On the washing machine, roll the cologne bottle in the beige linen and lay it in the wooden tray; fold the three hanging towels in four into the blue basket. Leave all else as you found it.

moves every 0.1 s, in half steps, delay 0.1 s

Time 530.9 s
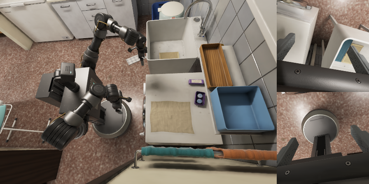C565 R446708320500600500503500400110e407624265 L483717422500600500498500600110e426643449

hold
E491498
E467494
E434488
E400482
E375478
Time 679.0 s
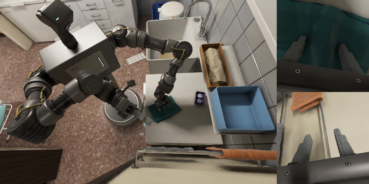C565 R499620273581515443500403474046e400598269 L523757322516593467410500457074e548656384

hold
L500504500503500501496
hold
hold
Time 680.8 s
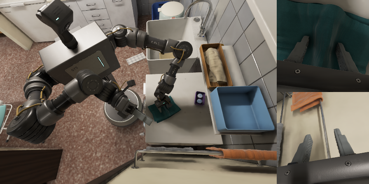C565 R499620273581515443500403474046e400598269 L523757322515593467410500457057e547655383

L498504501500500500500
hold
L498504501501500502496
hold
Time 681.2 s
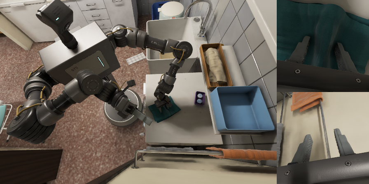C565 R499620273581515443500403474046e400598269 L523757322516593467410500456053e547655383

L501504502502500499496
hold
hold
hold
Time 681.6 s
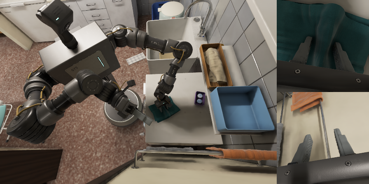C565 R499620273581515443500403474046e400598269 L523757322516593468410500456045e547655383

L500504500501500502496
hold
L500504500500500500496
hold
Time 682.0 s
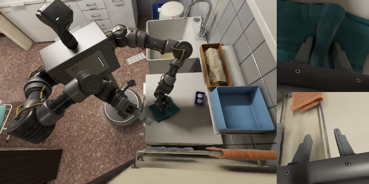C565 R499620273581515443500403474046e400598269 L523757322515593468410500456041e547655383

hold
hold
L501504502500500500496
hold
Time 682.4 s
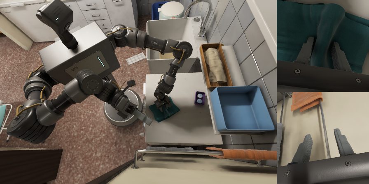C565 R499620273581515443500403474046e400598269 L523757322516593468410500456038e547655383

L499504503501500502496
hold
L500504500500500500497
hold
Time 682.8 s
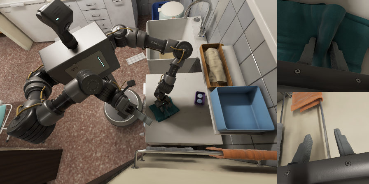C565 R499620273581515443500403474046e400598269 L523757322515593468410500456030e547655383

L498504501500500500496
hold
L501504502503502501497
hold
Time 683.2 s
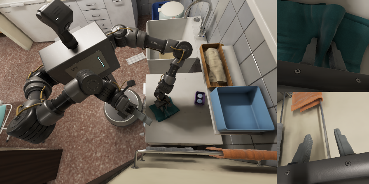C565 R499620273581515443500403474046e400598269 L523757322516593467410500456024e547655383

L501504502500500500500
hold
L501504502500500500496
hold
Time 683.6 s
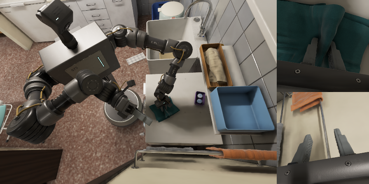C565 R499620273581515443500403474046e400598269 L523757322516593467410500456022e547655383

L501504502502500499496
hold
hold
hold
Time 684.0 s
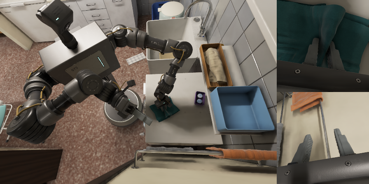C565 R499620273581515443500403474046e400598269 L523757322516593468410500456018e547655383

L501504502500500500496
hold
L500502500500500500506
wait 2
L498504501501500502540
L498504501501500502540
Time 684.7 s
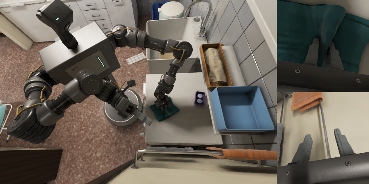C565 R499620273581515443500403474046e400598269 L523757322516593467410500456017e547655383

L501504502500500500540
L501504502500502500540
L501504502502502499540
L498504501502500499540
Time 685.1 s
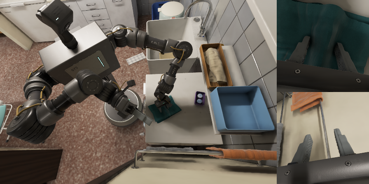C565 R499620273581515443500403474046e400598269 L523757322515593467410500456060e547655384

L500504500500500500536
hold
hold
hold
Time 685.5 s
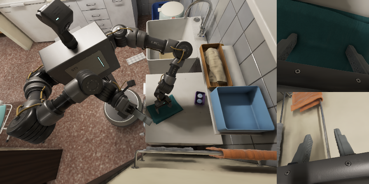C565 R499620273581515443500403474046e400598269 L523757322516593467410500457103e547655384

L499498503
L498490505
L496478509
L493464513
L493452515
